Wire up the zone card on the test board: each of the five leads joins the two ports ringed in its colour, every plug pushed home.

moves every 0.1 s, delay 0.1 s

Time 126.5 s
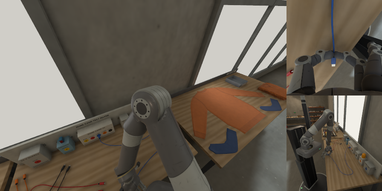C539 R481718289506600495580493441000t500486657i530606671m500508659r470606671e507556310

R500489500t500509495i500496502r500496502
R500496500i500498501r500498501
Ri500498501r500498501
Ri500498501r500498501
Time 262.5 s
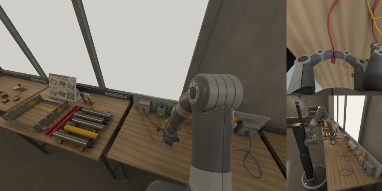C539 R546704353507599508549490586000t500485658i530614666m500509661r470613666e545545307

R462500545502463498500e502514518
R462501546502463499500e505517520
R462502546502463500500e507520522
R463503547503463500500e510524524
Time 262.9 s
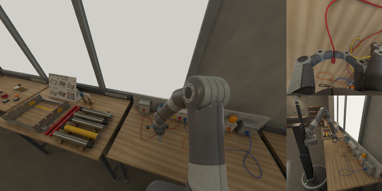C539 R529704373503599513493487599000t500485658i530614666m500509661r470613666e546551315

R463504548504463500500
R463505549503463501500
R464505549503463502500
R467506549503463502500
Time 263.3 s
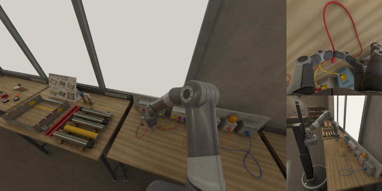C539 R512705394495599516440484578000t500485658i530614666m500509661r470613666e550564327

R471508547503465502500
R474509544503469502500
R482509539502476502500
R489509533502483501500
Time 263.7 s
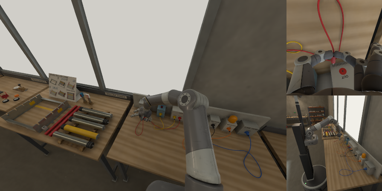C539 R499708415484598513409481536000t500485658i530614666m500509661r470613666e554584338

R496509526502491501500
R500508518
R501505509
R501501503
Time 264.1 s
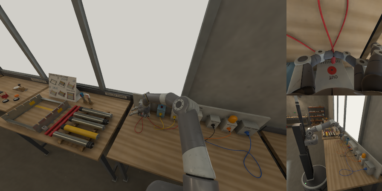C539 R496712427481598511404479521000t500485658i530614666m500509661r470613666e552598343

hold
hold
R503497506
R506494511500501499500
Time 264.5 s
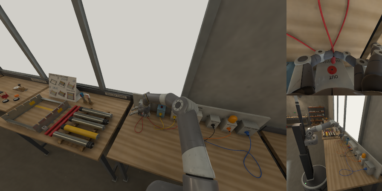C539 R496713428481597512405479521000t500485658i530614666m500509661r470613666e552598344

R505496511
R503499508
R502500506
R501499505
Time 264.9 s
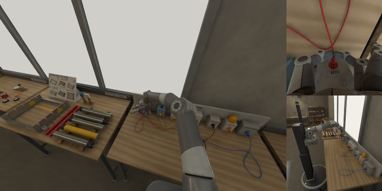C539 R498711432482598512405480522000t500485658i530614666m500509661r470613666e551601344

R499498504
R498498504
hold
hold
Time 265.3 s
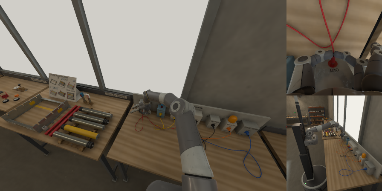C539 R498711434482598512405480522000t500485658i530614666m500509661r470613666e550602345

hold
R501499503
R502498505
R502498506
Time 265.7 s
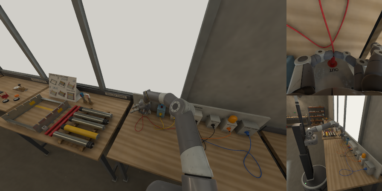C539 R498711434482598512405480522000t500485658i530614666m500509661r470613666e549602345

R503498507
hold
hold
hold
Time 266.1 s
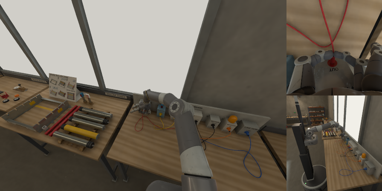C539 R498711435482598511405480522000t500485658i530614666m500508660r470613666e549603345

R503497509
R504497511
hold
R503498508
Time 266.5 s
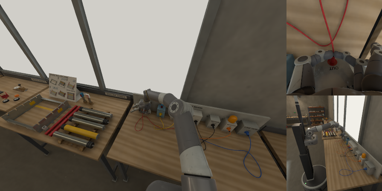C539 R498710436482598511405480522000t500485658i530614666m500508660r470613666e548604346

Rt500505498i500499500m500494497
Ri500498501m500493496r500498502
R503498507t500506497i500497502r500497502
R502499504i500496502m500492495r500495503
R501499501i500496502
R501499500t500503498i500502499m500496497r500502499
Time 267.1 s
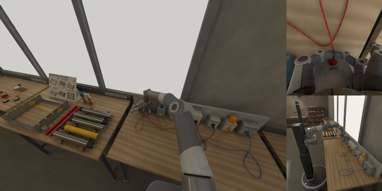C539 R498710435482598512405480522000t500485658i530609668m500508660r470609668e549603345

Rt500498499i500509494m500505499r500510493
Rt500494500i500512491m500510500r500515489
Rt500493500i500512491m500511500r500512490
Rt500493501
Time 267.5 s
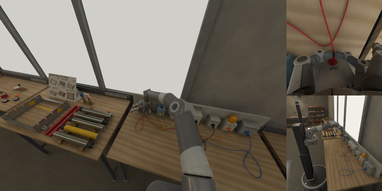C539 R498710435482598512405480522008t500483657i530618662m500514660r470620661e549603345

Rt500496500i500505496m500503500
Rt500499500i500501499
R500499499
R501493497
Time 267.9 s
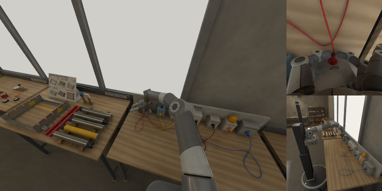C539 R498710435482598512405480522017t500478658i530623658m500519660r470624657e549603345

R502485495
R501481490i500503497
R499481485t500496500m500504500
R497478479499500499500t500487501m500513500e509474491
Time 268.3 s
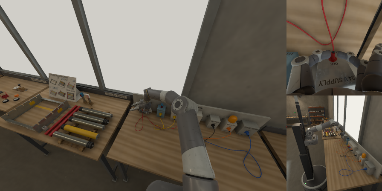C539 R498704432482598512405480522017t500478658i530623659m500519660r470624657e551597343

R495474474498499498500t500483505m500521508
R492471469498499498500t500480514m500525518
R490470466497500498500t500472517m500522515
R489470464496500497500t500476512m500520509
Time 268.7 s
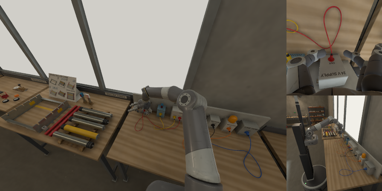C539 R496692420484598511404482521060t500460667i530622659m500543673r470624657e554583338

R489471464496500497500
R488473466496499497500
R489474467496499497500t500498500
R490477471496500497500
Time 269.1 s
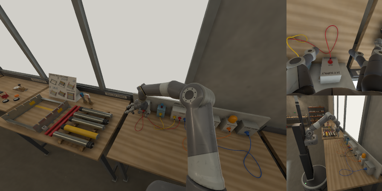C539 R491680404488599506403487521096t500439676i530622659m500558678r470624657e552568330

R491481476497500497500
R493486482498500498500
R495490486498500498500
R498495493
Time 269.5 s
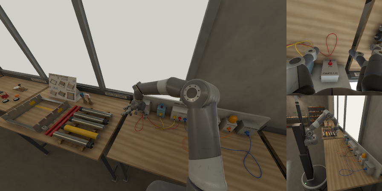C539 R488672394492600503403492522096t500439676i530622659m500558678r470624657e550560324

R499498498
hold
hold
hold
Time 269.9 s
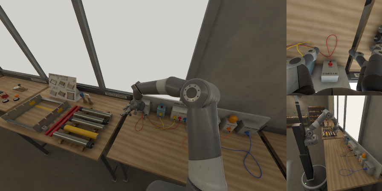C539 R487671393493600502403493522096t500439676i530622659m500558678r470624657e549559323

hold
hold
hold
hold
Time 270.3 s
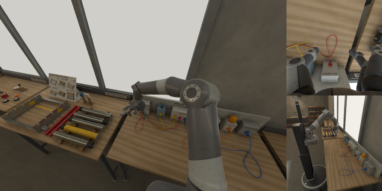C539 R487671393493600502403493522096t500439676i530622659m500558678r470624657e549559323

hold
hold
hold
hold
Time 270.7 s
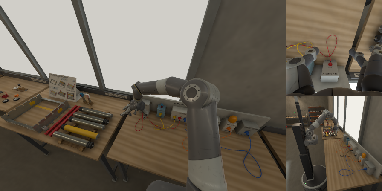C539 R487671393493600502403493522096t500439676i530622659m500558678r470624657e549559323

done
